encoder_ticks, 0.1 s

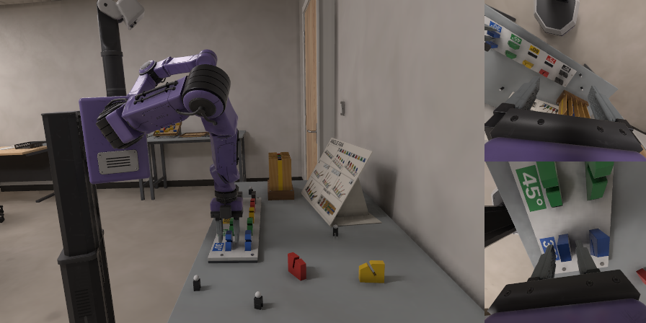R joints 118 48 27 131 62 55 -7, 343 -221 47, 0 1 -100, 94 -35 0, 40. L joints 153 47 56 116 98 109 -159, 387 175 408, 0 0 -100, 0 100 0, 94. Torso joints 818. Base. Camera 130 -1172 472, 27 94 -19, 96 -28 -5
3392,2593,2360,3536,2756,2672,1974,40,3793,2582,2685,3370,3158,3285,243,94,818,0,0,2048

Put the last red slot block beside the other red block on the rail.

3401,2596,2359,3540,2762,2676,1968,40,3792,2582,2685,3370,3158,3285,243,94,818,0,0,2048
